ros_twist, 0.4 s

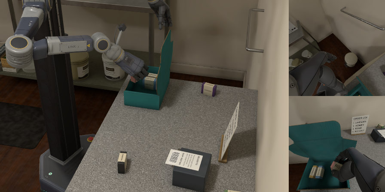R 477 -60 166, -14 63 -76, 99 3 -16, 20, tips 15 29 124, 21 65 125, 4 65 124, -13 63 121, -27 63 109. L 420 234 240, 31 -21 -93, 13 -95 27, 96, tips 15 12 123, 21 -106 124, 4 -106 125, -13 -107 122, -28 -104 102. Base. Camera 1289 -1260 1031, -45 69 -57, 84 55 0

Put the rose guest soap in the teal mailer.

right_twist: {linear: {x: -0.066, y: 0.131, z: -0.064}, angular: {x: 0.00, y: 0.01, z: 0.66}}
right_gripper: {position: 0.006}
right_thumb: {thumb_x: 0.000, thumb_y: 0.000, thumb_z: 0.000}
right_index: {index_x: 0.000, index_y: 0.000, index_z: 0.000}
right_middle: {middle_x: 0.000, middle_y: 0.000, middle_z: 0.000}
right_ring: {ring_x: 0.000, ring_y: 0.000, ring_z: 0.000}
right_little: {little_x: 0.000, little_y: 0.000, little_z: 0.000}
left_twist: {linear: {x: 0.000, y: 0.000, z: 0.000}, angular: {x: 0.00, y: 0.00, z: 0.00}}
left_gripper: {position: 0.096}
left_thumb: {thumb_x: 0.000, thumb_y: 0.000, thumb_z: 0.000}
left_index: {index_x: 0.000, index_y: 0.000, index_z: 0.000}
left_middle: {middle_x: 0.000, middle_y: 0.000, middle_z: 0.000}
left_ring: {ring_x: 0.000, ring_y: 0.000, ring_z: 0.000}
left_little: {little_x: 0.000, little_y: 0.000, little_z: 0.000}
cmd_vel: {linear: {x: 0.000, y: 0.000}, angular: {z: 0.000}}
